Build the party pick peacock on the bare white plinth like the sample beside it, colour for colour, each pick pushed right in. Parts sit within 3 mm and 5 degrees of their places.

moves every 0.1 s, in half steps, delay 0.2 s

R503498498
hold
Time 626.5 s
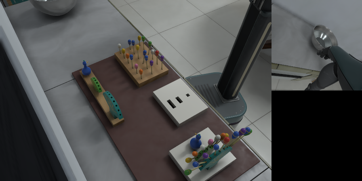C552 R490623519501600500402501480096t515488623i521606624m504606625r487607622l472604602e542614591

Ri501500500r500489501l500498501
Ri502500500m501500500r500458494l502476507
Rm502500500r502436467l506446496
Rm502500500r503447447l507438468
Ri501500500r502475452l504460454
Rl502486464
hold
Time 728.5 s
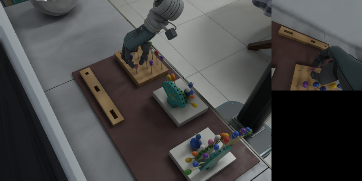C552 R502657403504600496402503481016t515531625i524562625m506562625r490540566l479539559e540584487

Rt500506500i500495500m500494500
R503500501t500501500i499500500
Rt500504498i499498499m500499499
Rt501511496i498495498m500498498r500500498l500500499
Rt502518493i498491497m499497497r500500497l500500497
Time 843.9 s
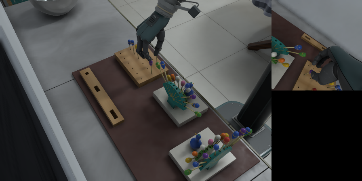C552 R515646401508600494414504449016t515532624i524562626m506563625r490540566l479539559e545579496

hold
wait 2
R503508501497498499500
R503516501496498500500e502504503
R503520501
R503518498t500502500i500497500m500498500
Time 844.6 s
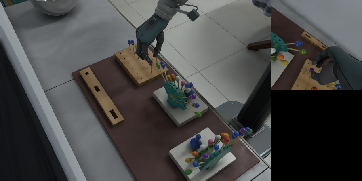C552 R515649402508600495414504448016t515532624i524562626m506563625r490540566l479539559e545580497

R505516497t500504500i500495500m500496500
R504510500i500494500
R504504500t500504500i500494500m500496500
Rt500504500i500494499m500496500
Rt500499500i500499499m500496500
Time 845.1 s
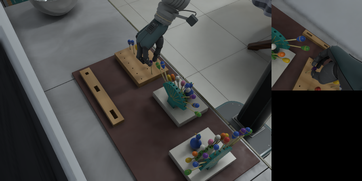C552 R515654402507600494415503448009t515535624i524558626m506560625r490540566l479539559e545581496

Rm500495500
Rt501507498i499496499m500499499r500500499
Rt502515496i499493499m500498498r500500497l501501498
R502492499t501513497i499494499
R502482499t501511497i498493498m500496498r500500497l501500497
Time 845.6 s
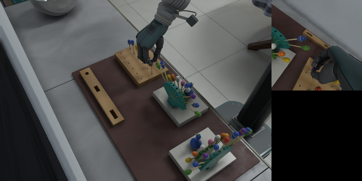C552 R515654402507600494415503448006t515534624i524555625m506555626r490540566l479539559e545581496

R501472502i498493497m500494497r500500497l500500498
R501464502t502511496i498492497m500492497l500500498
R510446497497498499500t502512496i498492497r500500497l500500498
R520430491493494500500r500500497l501501498
R538428483486484499500e519488529
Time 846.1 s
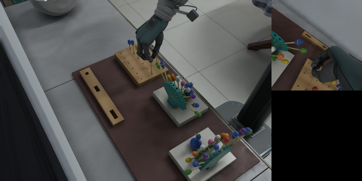C552 R515648402507600493415503448003t514537624i524554626m506557625r491540561l479540556e546580497

R551432476478476499500t502512496m499494497r499501497l500501498e521496532
R547442466474476499500e515504526
R534452455477476500500t502513496i498492497m499493497l500500498e503502505
R515466441477476500500t502514495m500493497r500501499l500501498e491498484
R499478429478478499500i498492497
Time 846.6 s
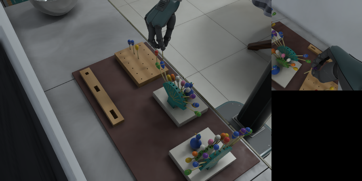C552 R524631396510597479423495436003t515537624i524554626m506557625r490540558l479541553e550577504

R494494437483484498500t502515495i498492497r500502499
R495504455488490500500m500492496
R499504478t502516494i497491496
R502500492t502511497i498494498m500494497r500501499
hold
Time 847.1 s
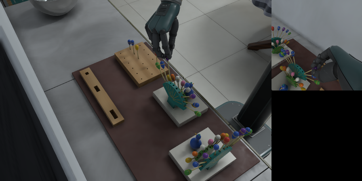C552 R524626381516593466435484426002t515538624i524552625m506557625r490542556l478542551e545577496

Rt502511496m500493497
R503500498499500498500
R503504498
R502506496498498497500
R502506496
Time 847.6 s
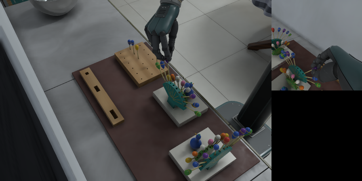C552 R524626380517592465435483426002t515538624i524553626m506557625r490543556l478542551e545577495

R503506498
R505504497
R505504497
R505504497
R505504497
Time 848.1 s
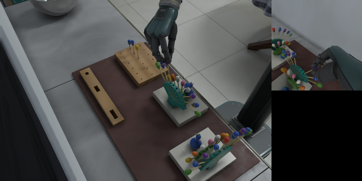C552 R524628379518591464435484426002t515538624i524553626m506557625r490543556l478542551e545578495

R505504497
R505504497
R505506497i498493497
Rt502513496i498492497m499492497
R505506497t502515495i497492496m499491496
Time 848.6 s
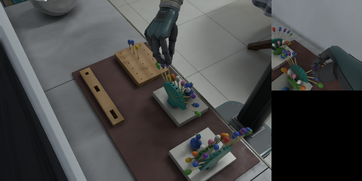C552 R524629379518591464435484426002t515538624i524553626m506557625r490543556l478542551e544578495

Rt503516494i497492496
R505506497
R505506497
R505506497
hold
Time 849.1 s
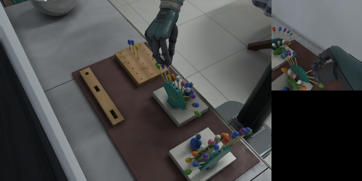C552 R524629378518591464435483426001t515538624i523552625m505556625r490543556l478542551e544579494

hold
R502508503498500497500
R500510507494500497500
R498512513493500495500
R498512513493500495500t502515495i498491497
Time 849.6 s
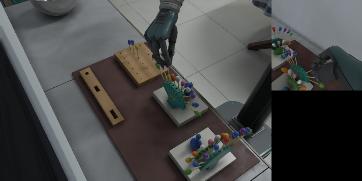C552 R524630379519591463435483426001t515538624i523552625m505556625r490543556l478542551e544579495

R499510510493500495500
R501510506494500497500
hold
hold
R505506497
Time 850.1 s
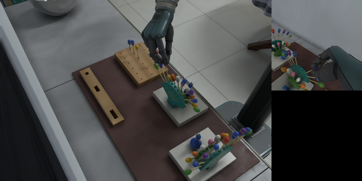C552 R523631381522587456434480427001t515538624i524552625m505556625r490543556l478542551e546583499

hold
R505506497
R503508498499500498500
hold
hold
R506508499500500500500
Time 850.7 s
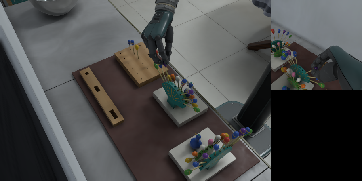C552 R523632381523587456434480428001t515538624i524552625m505556625r490543556l478542551e546583499

hold
R504508500499500498500
hold
hold
R505508497500500500500
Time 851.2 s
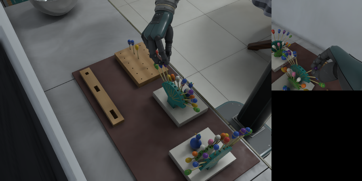C552 R523632381523586455434480428001t515538624i524552625m505556625r490543556l478542551e546584500

hold
R505508497499500498500
Rt501515495
hold
R504506500500500500500
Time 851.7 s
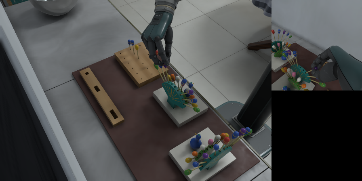C552 R523633381524585454434480428001t515538624i524552625m505556625r490543556l478542551e546584500

R504506500
hold
R505506497499500498500
R505508497
hold
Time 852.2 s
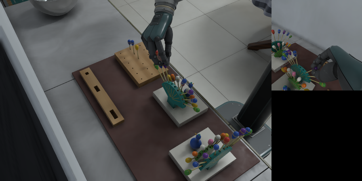C552 R523633381524585453434479428001t514538624i524552625m505556625r490543556l478542551e546585500

R503508498500500500500
hold
R505508497
hold
hold
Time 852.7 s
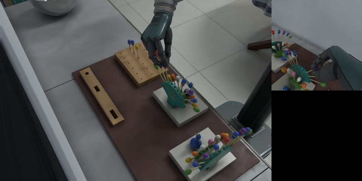C552 R523634381524585452433479429001t514538624i524551625m505556625r490543556l478542551e546585500

R505508497
R505508497
hold
R507508496
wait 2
R506506499t501511496i498493497m500494497
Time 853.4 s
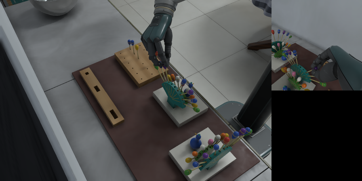C552 R523634381524585452433479429001t514538624i523551625m505556625r490543556l478542551e546585500

R504504500t500504499i499498499m500498499
Rt500499500i500501500m500501500
Rt500499500i500502500m500501500
Rt500498500i500502500m500502500
Rt500498500i500503500m500502500
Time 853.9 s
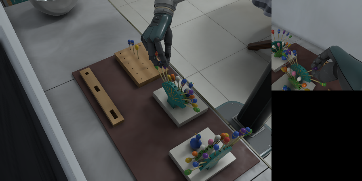C552 R523634381524585453433479429004t514536624i524552625m505558625r490543556l478542551e546585500

R504498502t500495500i500508500m500505500r500499501l500499501
R501492506t501495500i500510500m501506500r500499502
R497480511t501497500i500507500m501503500r500499505l501498505
R494474517m501500500r500499504l500499504
R484482537r500499507l500499503
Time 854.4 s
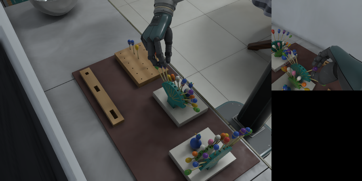C552 R523634382524585453433479428016t514531624i523561625m505564625r490542557l478541552e546586501

R477494552503502501500l501498503e524508537
R477504552510506501500m500499500r500499505l501499503e519498526
R481508543517510502500e513492515
R483512535521514504500e508496509
R482514538523514503500l500500501e507496508
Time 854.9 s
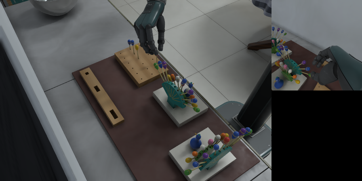C552 R517632394523587456431482430017t515531624i523563625m506563625r490540565l479538558e551586508

R475520553523516503500l500500501
R466524570525516504500
R466530577528516505500
R466530573526516506500
R471524558524516505500
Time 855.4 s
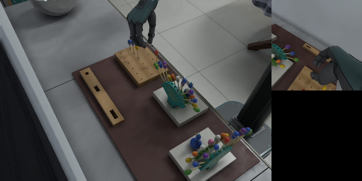C552 R509638409515595473423494437017t515531624i523563625m506562625r490540566l479539559e553586511

R478518542520514502500
R484514532518510503500
R486516531516510504500
R485520534511506503500e505496504
R487524533504502500500e508502509
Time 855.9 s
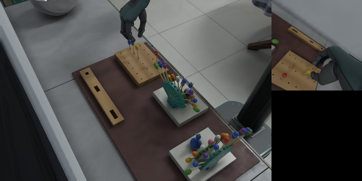C552 R501644423509599491415503447017t515531624i523563625m506562625r490540566l479539559e555587514

R492514518
R499506505
hold
hold
R506506499
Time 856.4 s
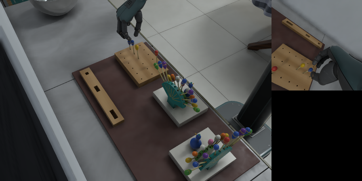C552 R498648428509599494414504449017t515531624i523563625m506562625r490540566l479539559e556587515

R508514498499500503500
R508520498
R506520499t500503500i500498500m500497500
R504516500t500505500i500496500m500495500
R503510498t500505500m500495500
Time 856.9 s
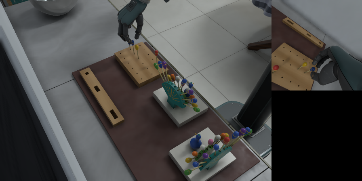C552 R499652428508600494414503449017t515531624i523562625m506562625r490540566l479539559e556588515

R503504498t500505500i500496500m500495500
Rt500505500i500496500m500495500
Rt500500499i500496500m500495500
Rt500505498i500499499m500498498
Rt501512496i499497498m500497497r500500498l500501498
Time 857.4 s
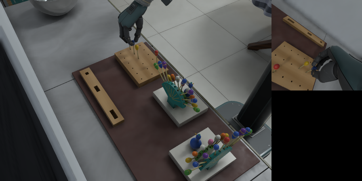C552 R499654428507600494414503449006t515536625i524558626m506556626r490540566l479539559e556588515

Rt502519493i499495497m500495496r500500497l501500497
R502492499i498493498l501501497
R502482499t501515495m499493497r500500497l501501498
R500472500i498491497r500500497l500500498
R500462496t501513495l500500498
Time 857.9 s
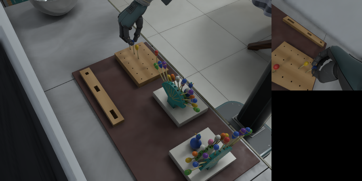C552 R499653428508600494414503449003t516539623i524559625m507556625r491540563l479539556e556588515

R495448471497502499500t501514495i498489496r500500497l500500498
R491436443496500500500
R488432422493500500500m500497499r500500497l500501498
R488436410491500500500e465462442
R491440408491500500500e466460436
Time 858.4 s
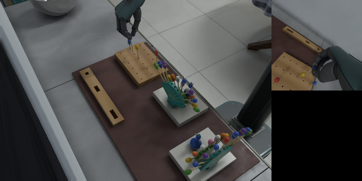C552 R497640420508599491414502449001t515539624i524559625m505552624r491540559l479540553e553585511

R496442408491500500500r499501499l500501499e471464438
R516448408490500499500e477468439
R541458410490500499500
R567474425491500500500r500501499l500501499
R586488437491500500500
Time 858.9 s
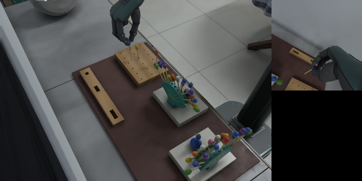C552 R497625395509598483414499449001t515539624i524559625m505552624r490541557l478541552e545574494

R597498447488500500500e498488485
R598506453488500500500i498488496m500498499r500502499
R584512461493500500500
R563514469
R534510483t501511496i497490496m501499500
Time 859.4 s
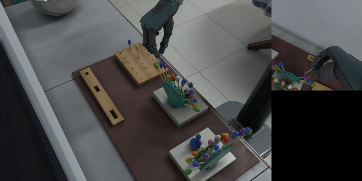C552 R520623380509596474414494449001t515539624i524558626m505552624r490542556l478542551e544570487

Rt501509497i497491496m501500500
R504498500
hold
R503500498498500501500m500499500
R503504498497502502500
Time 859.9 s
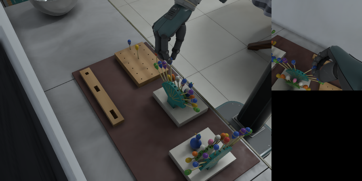C552 R526625377509596474414495450002t515539624i524559625m506553624r490543556l478542551e543570484

R504508500492502502500t501510497
R504506500t501511496i498490496
R504504500i498489496
R505504497
R505506497t501512496m500498499
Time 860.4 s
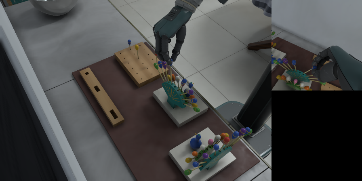C552 R526626377508595470413492451002t515539624i524558625m506553625r490543556l478542551e543572485

R503504498
R503504498
R503504498
R503504498
R503504498
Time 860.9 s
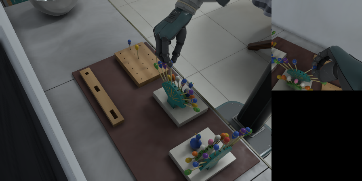C552 R526628376508595470413492451001t515539624i524558625m506553624r490543556l478542551e542572485

R503506498t502514494i497488495
Ri497487495m500497499
R503506498t502514495
R503508498m500498499
R505508497e500496500
hold
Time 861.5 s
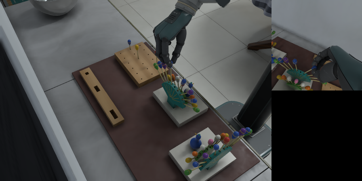C552 R526628376508595470413491451001t515539623i524558625m506552624r490543556l478542551e542573485

hold
hold
R503506501
R503504501502500499500
hold
hold
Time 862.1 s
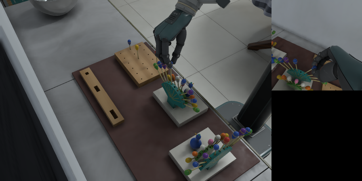C552 R526628376508595470413491451001t515539624i524558625m506553624r490543556l478542551e542572484

R503504498
R503506498
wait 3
R503506498
Ri497486495m500499500
hold
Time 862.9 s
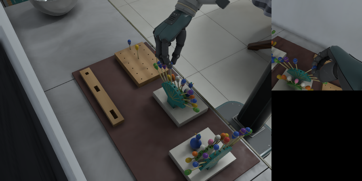C552 R526629376508595470413492451001t515539624i524558625m506553624r490543556l478542551e542572484

R504506500
hold
R503506498
hold
hold
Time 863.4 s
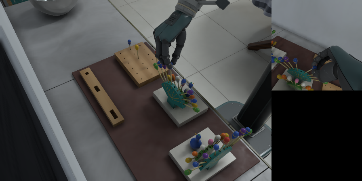C552 R527629376508595470413492451001t515539624i524558625m506553624r490543556l478542551e542572484

R504506500
hold
hold
hold
R503502498501500497500
hold
